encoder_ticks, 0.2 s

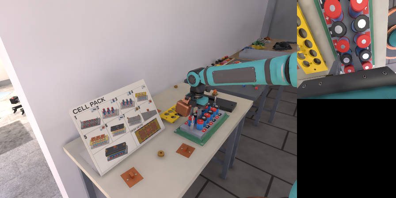R joints 4 -7 116 -1 71 -102, 571 -34 74, 0 -1 -100, -99 -15 0, 31. Base. Camera 93 638 605, 71 -53 -46, -62 -78 -5
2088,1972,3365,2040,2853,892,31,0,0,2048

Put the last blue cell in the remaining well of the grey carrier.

2087,1972,3365,2041,2854,892,46,0,0,2048
